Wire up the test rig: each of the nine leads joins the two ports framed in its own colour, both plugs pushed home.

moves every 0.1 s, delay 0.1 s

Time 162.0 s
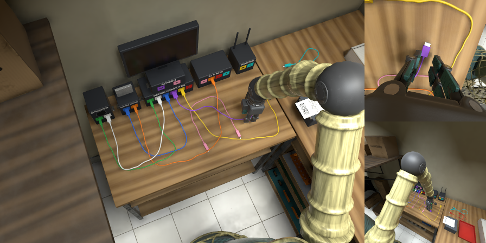C568 R564817389500600500512500401029e581654332

hold
R499511503
R498522505
R499523504
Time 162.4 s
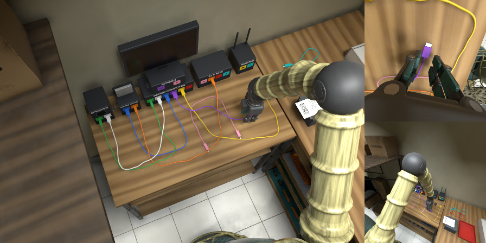C568 R564820390500600500512500401029e580655334

R500517501
R500508499
hold
R500502500500501500500
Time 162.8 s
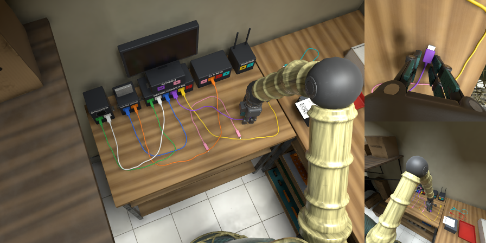C568 R564825390500600500512500401029e579660339

R500502500500501500471
hold
hold
hold
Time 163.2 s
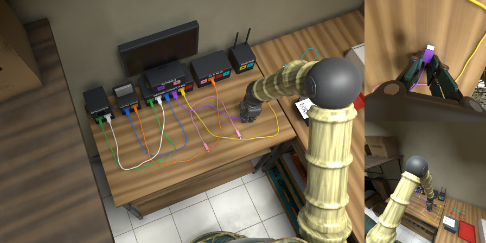C568 R564826391500600500511500401019e578660339

hold
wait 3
R497486498
R493471495499498500500
R484460490500491500500e504475472
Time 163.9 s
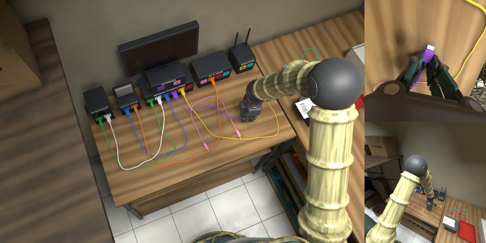C568 R562820390500600500512500401019e579656334

R474459485500485500500e503475469
R468460483500482500500e501476468
R465462482500481500500e501479470
R462466480499479500500e502483474
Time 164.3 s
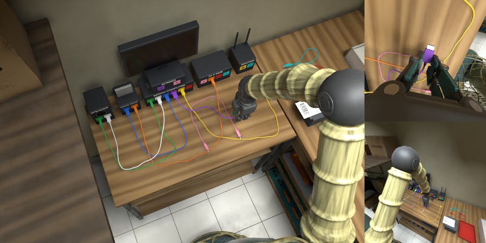C568 R549803383500600501536501407019e579646321

R460470479499477500500e502487479
R457475479499476500500e501490484
R456479479499475501500
R455481478500474501500
